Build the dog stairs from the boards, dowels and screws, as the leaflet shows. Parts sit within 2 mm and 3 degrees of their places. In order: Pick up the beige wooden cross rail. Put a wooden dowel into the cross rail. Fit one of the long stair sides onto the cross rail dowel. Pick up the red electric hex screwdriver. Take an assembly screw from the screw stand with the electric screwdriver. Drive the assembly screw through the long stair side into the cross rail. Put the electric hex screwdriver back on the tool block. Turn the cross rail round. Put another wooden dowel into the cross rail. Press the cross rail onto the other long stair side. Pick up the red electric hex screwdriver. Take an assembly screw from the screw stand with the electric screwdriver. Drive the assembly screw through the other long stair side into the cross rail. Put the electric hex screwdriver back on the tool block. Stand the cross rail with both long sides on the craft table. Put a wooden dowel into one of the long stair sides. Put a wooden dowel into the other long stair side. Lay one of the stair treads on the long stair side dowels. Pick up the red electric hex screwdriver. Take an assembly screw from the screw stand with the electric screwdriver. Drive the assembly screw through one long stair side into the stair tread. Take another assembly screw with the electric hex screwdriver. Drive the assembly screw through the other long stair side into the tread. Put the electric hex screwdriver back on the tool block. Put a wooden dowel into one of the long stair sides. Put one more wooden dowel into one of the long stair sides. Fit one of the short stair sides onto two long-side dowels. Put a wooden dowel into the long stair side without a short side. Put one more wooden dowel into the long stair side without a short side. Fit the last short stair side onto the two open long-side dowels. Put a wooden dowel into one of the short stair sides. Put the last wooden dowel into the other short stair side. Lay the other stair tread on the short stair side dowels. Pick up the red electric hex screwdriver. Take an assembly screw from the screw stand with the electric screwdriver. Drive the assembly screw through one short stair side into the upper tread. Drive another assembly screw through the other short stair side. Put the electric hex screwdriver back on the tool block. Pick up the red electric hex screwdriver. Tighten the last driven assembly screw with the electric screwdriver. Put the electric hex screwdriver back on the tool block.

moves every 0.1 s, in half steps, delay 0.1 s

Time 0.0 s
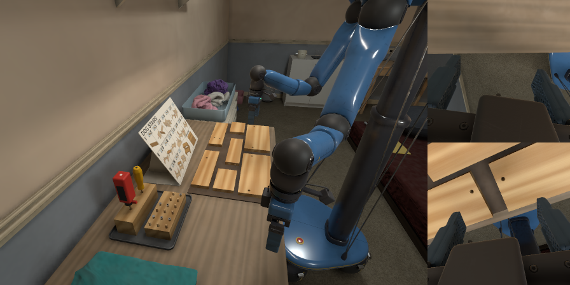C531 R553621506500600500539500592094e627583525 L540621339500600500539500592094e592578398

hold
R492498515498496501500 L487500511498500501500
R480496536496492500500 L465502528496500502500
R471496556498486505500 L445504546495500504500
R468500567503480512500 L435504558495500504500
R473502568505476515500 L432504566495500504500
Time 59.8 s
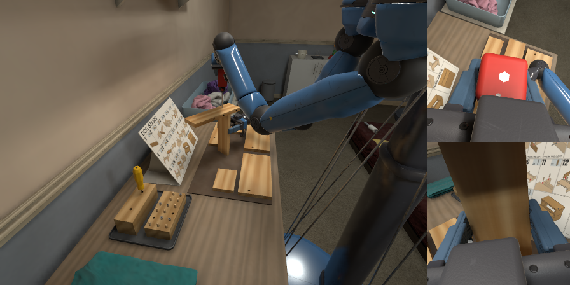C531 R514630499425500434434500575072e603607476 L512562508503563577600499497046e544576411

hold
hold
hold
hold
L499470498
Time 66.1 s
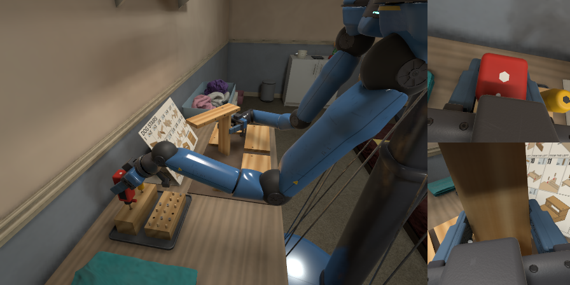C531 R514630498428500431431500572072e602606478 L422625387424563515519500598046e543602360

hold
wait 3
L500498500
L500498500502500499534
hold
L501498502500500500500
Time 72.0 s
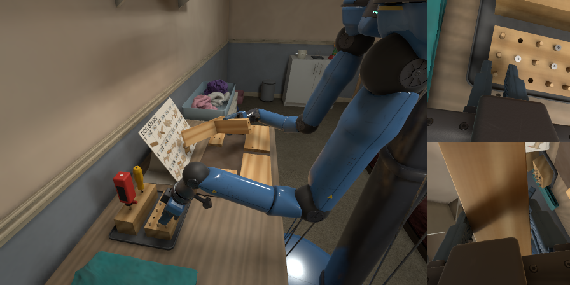C531 R518627498423500436525592470072e607609471 L459647371450586508516500599019e566610353

R504500498473502480500
R504502498471502481500
R504502498471502481500
R504502498473502480500
R502500499473502480500
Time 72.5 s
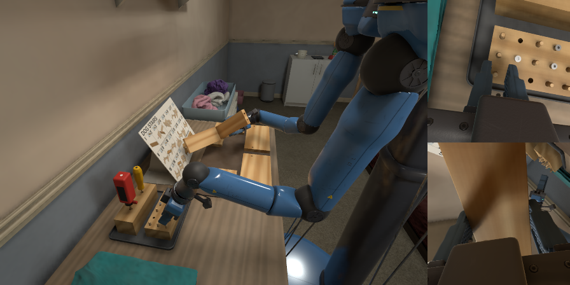C531 R519628498422500438544571445072e608609470 L459647371450586508516500599019e566610353

R502500499471502481500
R504502498470500479500
R504502498473500480500
R502502499473502480500
R504502498473502480500
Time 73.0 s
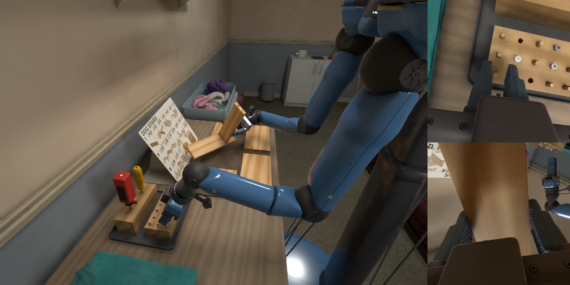C531 R519629498421500438555545430072e609609469 L459647371450586508516500599019e566610353

R504502498471502481500
R504502498471502481500
R504504498473502480500
R504514498475502481500
R502526499478502486500
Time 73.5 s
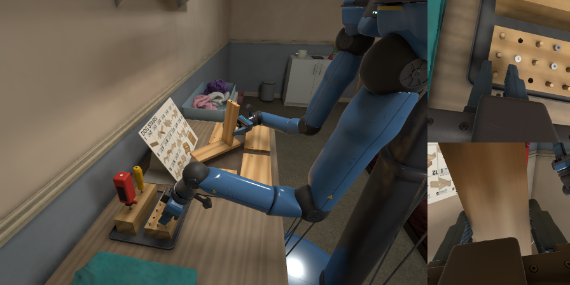C531 R520631497420501440560513421072e609610468 L459647371450586508516500599019e566610353

R502534499488500493500
R502538499
R500532500
R500520500
hold
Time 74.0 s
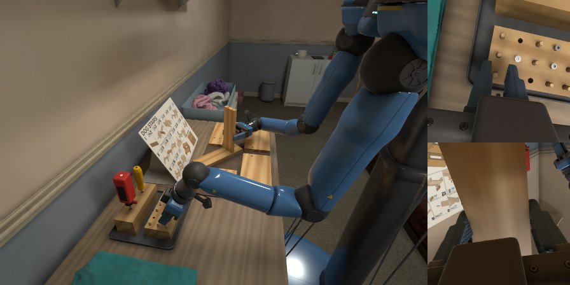C531 R520640497420501440560500420072e608609471 L459647371450586508516500599019e566610353

hold
hold
hold
L501518497499500498500
L501534497
L501534497
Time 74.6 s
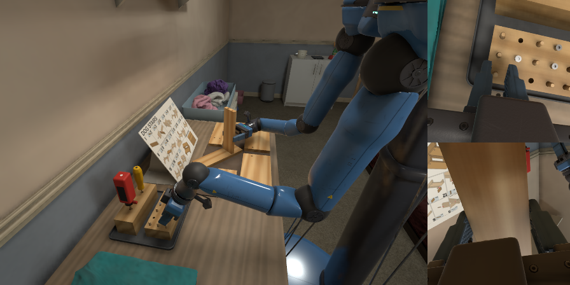C531 R520641497420501440560500420072e608609471 L459650371451587508516500599019e566610353

L501526497
L502514499
hold
hold
L500498500500500500480
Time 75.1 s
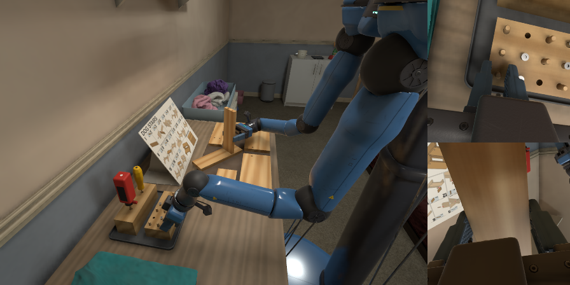C531 R520641497420501440560501420072e608609471 L459654371451587508516500599019e567610353

hold
hold
hold
hold
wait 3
L500478500
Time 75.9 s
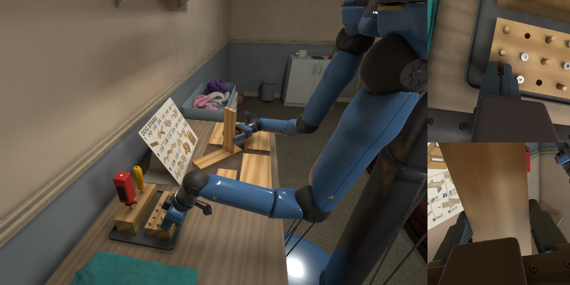C531 R520641497420501440560501420072e608609471 L459654371451587508516500599006e567610353

L499456503
L496450520502506499500
L492458544501514497500
L489464574499522498500
R500500500 L487468597499528498500
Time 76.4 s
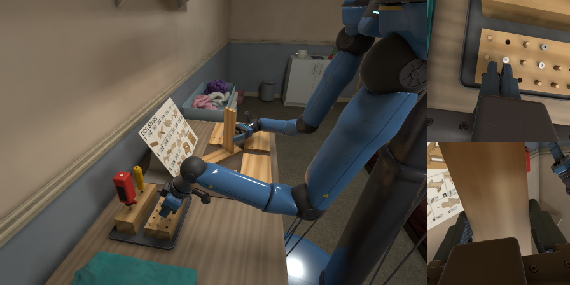C531 R520641497420501440560501420072e608609471 L458644377452587512523500597006e564609354

L490470605501532497500
L497468606502532499500
L504466605502532499500
L508466605502532499500
L511464606502532499500
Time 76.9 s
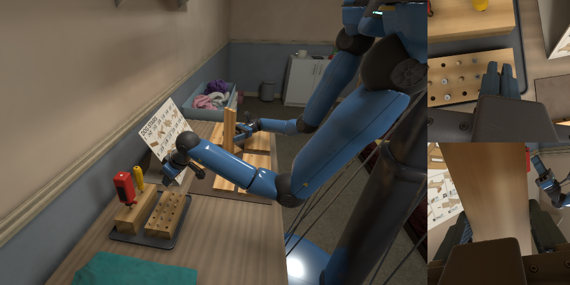C531 R520641497420501440560500420072e608609471 L457634409459588526553499585006e552605364

L516464603502530499500
L522462601502530499500
L527462598500532500500
L531462598500532500500
L535462596501530497500
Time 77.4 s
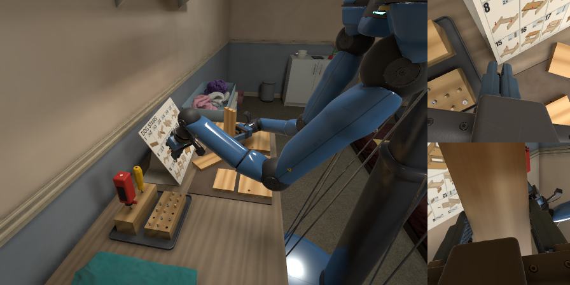C531 R520641497420501440560500420072e608609471 L464624437469588537576499565006e545600375

L540460594502530499500
L544458592500530500500
L550460589500530500500
L553458588502530499500
L556458584502530499500
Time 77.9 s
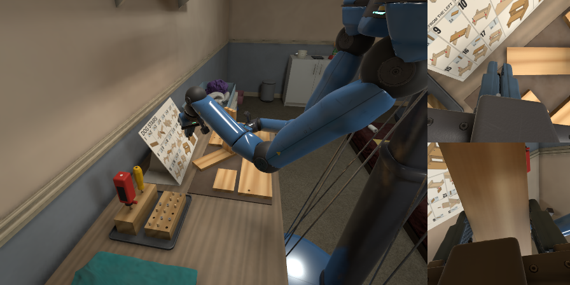C531 R520641497420501440560500420072e608609471 L475614460480588544590499544006e542594385

L559456582501530502500
L564456578501530502500
L567456574500530500500
L570456573502530499500
L573456569503530501500
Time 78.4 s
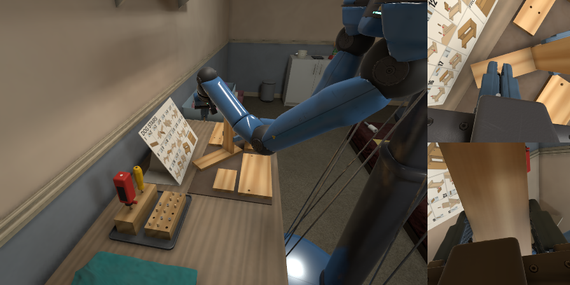C531 R520641497420501440560500420072e608609471 L494601484494587548599499514006e543585400

L575454564501530502500
L579454562501530502500
L579454558503528501500
L575462550502526499500
L554490534500520500500
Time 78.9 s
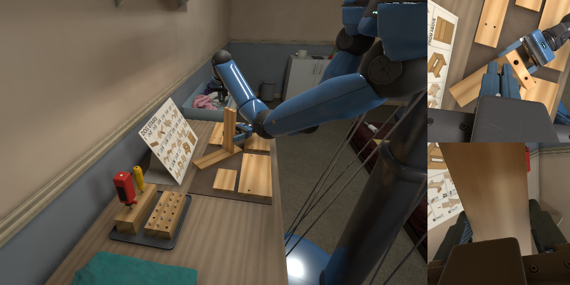C531 R520641497420501440560500420072e608609471 L515589500506587549599501487006e547578412

L531518518500512500500
L512520507
hold
hold
hold
L501512497498500501500
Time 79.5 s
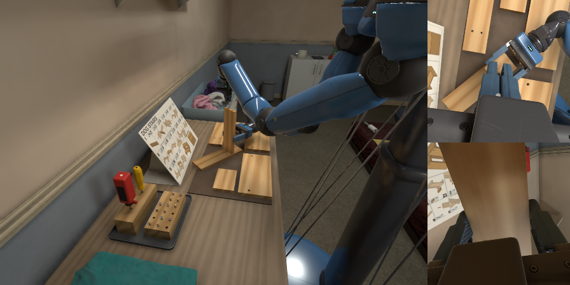C531 R520641497420501440560500420072e608609471 L519592503509587549598501481006e549578412

L501522497
L501520497499500503500
L500514500
L500510500
L500510500
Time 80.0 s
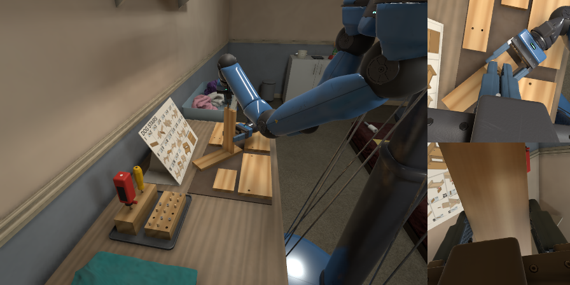C531 R520641497420501440560500420072e608609471 L519596503508587548598502481006e550580411

hold
hold
L500514500
L500522500
L499526498
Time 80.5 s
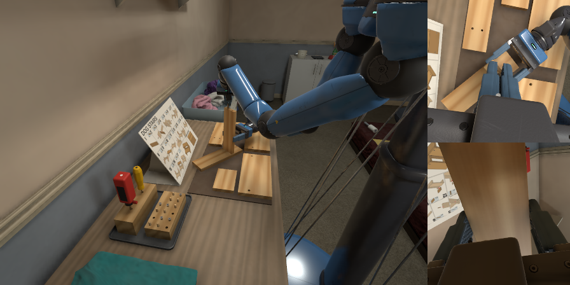C531 R520641497420501440560500420072e607609471 L519598503508587549598502481006e550580411

L499526498497500499500
L500514500
L500504500496500500514
L500502500
hold
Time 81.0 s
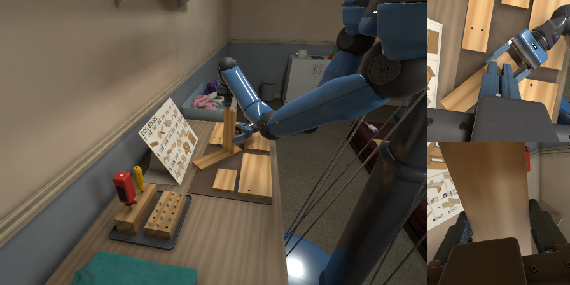C531 R520641497420501440560500420072e608609471 L519598503508587548598502481006e550580411

hold
hold
hold
L502494499
L502480499
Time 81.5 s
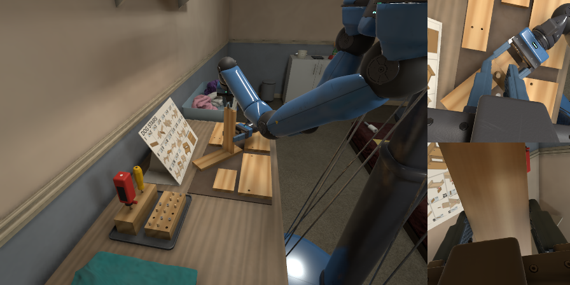C531 R520641497420501440560500420072e608609471 L519599503508588548598502481020e550580411

L502468499
L512476501501500497500
L522494505503500496500
L517512503
L507522501502500499500
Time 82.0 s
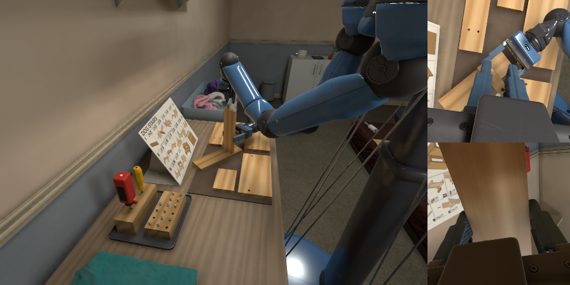C531 R520641497420501440560500420072e608609471 L523595503509587549598500481020e551580411

L500528500
L499534498
L499546498
L500552500
L500554500
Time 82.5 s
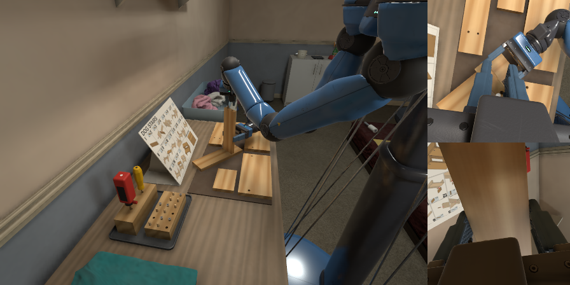C531 R520641497420501440560500420072e607608472 L523597503508585551598502481020e551582410

hold
L500526500
L500498500
L500474500
L500452500
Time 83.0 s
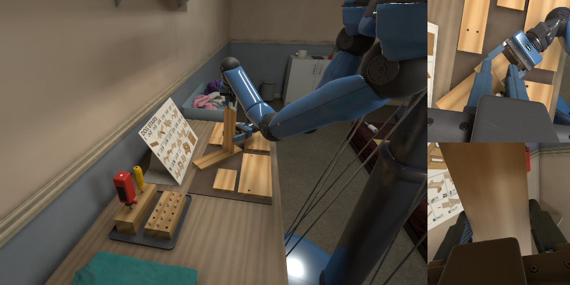C531 R520641497420501440560500420072e608609471 L523597503509587549598501481020e552582410

L499464498
L500488500
L500498500
hold
L501502497502500499540
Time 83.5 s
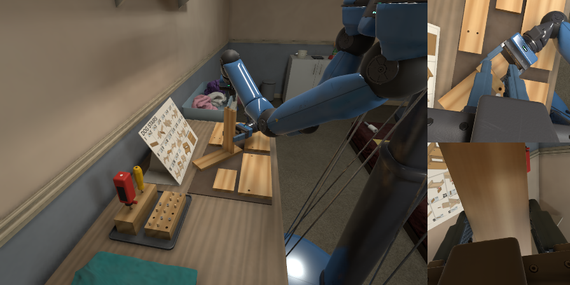C531 R520641497420501440560500420072e608609471 L523592503509587549598500481020e550579412

L502508486509496496540
L504518471516492492540
L508528461523488487540
R500496500 L512534452527486483540
R500474500 L516542450525486479540
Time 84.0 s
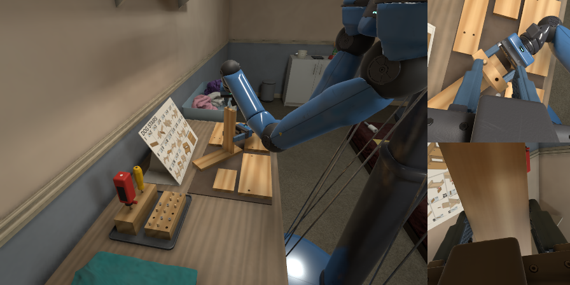C531 R520641497420501440560500420072e608609471 L524597495512576564599493489054e554592398

R502448504501502502500 L519546451522486476500
R502442519507508501500 L521548452518486473500
R503448534514516502500 L520550455517484472500
R506460546519522502500 L518554458515484471500
R512470552523524502500 L517556461513484472500
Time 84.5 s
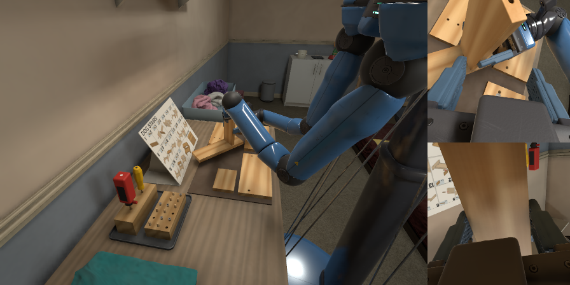C531 R521629503415506447553507416072e611610467 L529609483518561577596472499080e561604381

R514472553525522501500 L514558464510484471500
R516472548527522500500 L511558468508484470500
R520472541529522500500 L508558470506482471500
R523472538530520497500 L508560470506482471500
R523472533530518497500 L505560473506480471500
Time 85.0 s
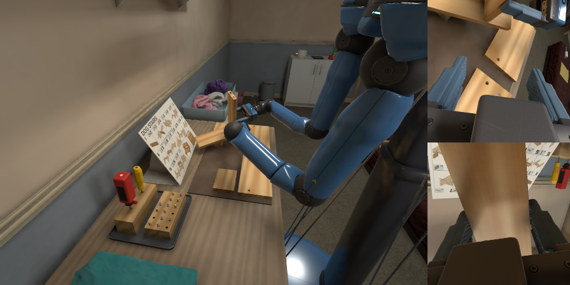C531 R526622517406521473533532411072e616611461 L532627474521548585582444512080e572610363

R523474529529516495500 L502562477504480471500
R524476526530514492500 L499562480504480471500
R524478522531512492500 L496560482502480472500
R521480516533510491500 L495554485500482478500
R519482513532510489500 L497540488501486484500
